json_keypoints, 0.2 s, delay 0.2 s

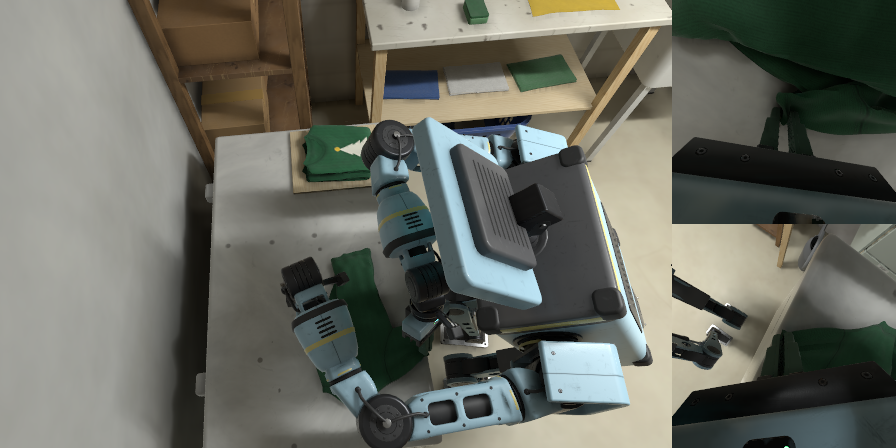R 301 159 885, -10 40 -91, 66 71 25, 4. L 573 72 865, 1 -1 -100, -14 99 -1, 13. Base. Camera 467 416 1940, 4 -47 -88, -100 -4 -3
{"right": {"points": [312.9, 110.4, 994.3, 293.4, 150.3, 882.2, 309.2, 167.4, 888.1]}, "left": {"points": [572.2, 73.4, 985.2, 570.6, 88.6, 865.1, 575.0, 56.2, 865.4]}, "base": [0.0, 0.0, 0.000]}

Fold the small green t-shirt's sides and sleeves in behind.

{"right": {"points": [313.0, 110.3, 994.3, 293.0, 149.6, 882.0, 310.0, 168.0, 888.3]}, "left": {"points": [571.4, 78.2, 983.7, 570.1, 90.5, 863.6, 573.7, 64.6, 863.8]}, "base": [0.0, 0.1, 0.000]}
